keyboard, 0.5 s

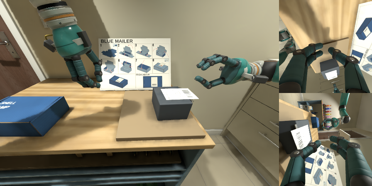R 207 104 299, -100 -1 -7, 1 -100 0, 22, tips 0 -20 145, 12 19 146, -12 19 146. L -141 124 279, 17 97 17, 19 -20 96, 13, tips 0 16 146, 12 -14 146, -12 -14 147. Base. Head 0 31. Camera 276, 0 52 85, 100 0 0

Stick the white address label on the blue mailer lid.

B 0 -24 -0.1
